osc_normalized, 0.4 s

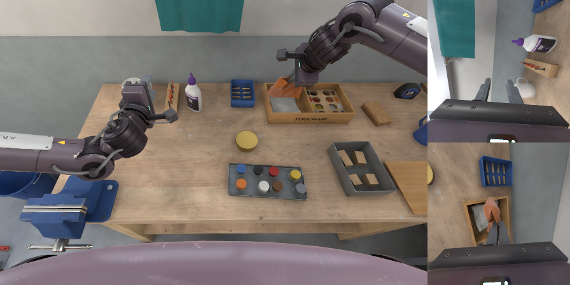R 662 -263 193, 54 0 -84, 84 0 54, 3. L 563 181 242, 99 -1 -17, -17 0 -99, 36. Base. Head 0 56. Camera 127 0 606, 56 0 -83, 0 -100 0

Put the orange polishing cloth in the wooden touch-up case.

[0.278, -0.184, -0.058, 0.001, -0.073, 0.002, 0.93, 0.000, 0.000, 0.000, 0.000, 0.000, 0.000, 0.35, 0.000, 0.000, 0.000, 0.000, 0.000]
